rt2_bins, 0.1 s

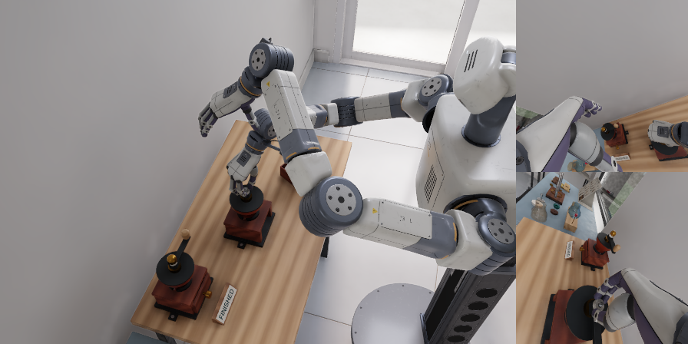R 605 -129 199, 2 0 -100, 70 71 1, 14, tips 15 30 124, 24 59 125, 6 61 125, -10 42 56, -22 42 51. L 608 -48 546, 0 0 -100, -100 0 0, 96, tips 15 12 123, 21 -106 124, 4 -106 125, -13 -107 122, -28 -104 102. Base. Camera 444 772 1333, 9 -65 -76, -100 -7 -6

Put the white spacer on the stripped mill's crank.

0 128 128 128 128 128 128 254 128 125 129 129 130 129 128 130 129 128 128 128 128 128 128 128 128 128 128 128 128 0 128 128 128 128 128 128 128 128 128 128 128 128 128 128 128 128 128 128
